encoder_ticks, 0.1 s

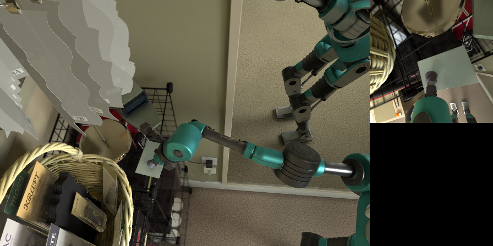R joints 143 -23 130 39 65 60 -4, 701 -29 18, 59 11 -80, -6 -98 -18, 40. Torso joints 415. Camera 428 280 892, 21 -46 -86, -95 -29 -8
3676,1784,3530,2491,2789,2736,2005,40,415

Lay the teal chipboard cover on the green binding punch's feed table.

3693,1771,3543,2519,2771,2755,1925,40,414
